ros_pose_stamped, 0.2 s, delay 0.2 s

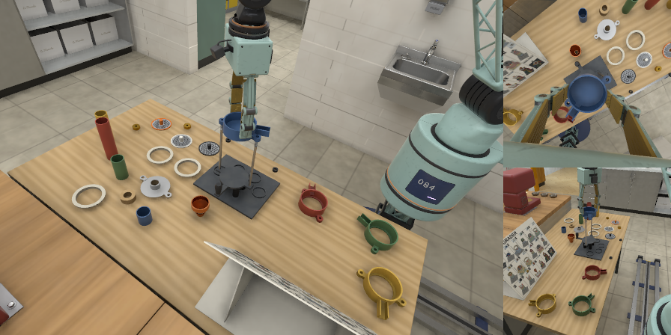R 567 -591 305, 0 1 -100, -63 -77 -1, 94. Base. Camera 1136 -244 774, -64 -32 -70, -55 83 11
pose: {position: {x: 0.5672, y: -0.5911, z: 0.3055}, orientation: {x: -0.942, y: 0.337, z: 0.003, w: 0.006}}
gripper: {position: 0.0942}
base: {forward: 0.0000, left: 0.0000, turn_left: 0.000}

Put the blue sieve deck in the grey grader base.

pose: {position: {x: 0.5673, y: -0.5912, z: 0.2782}, orientation: {x: -0.942, y: 0.336, z: 0.001, w: 0.004}}
gripper: {position: 0.0830}
base: {forward: 0.0000, left: 0.0001, turn_left: 0.000}
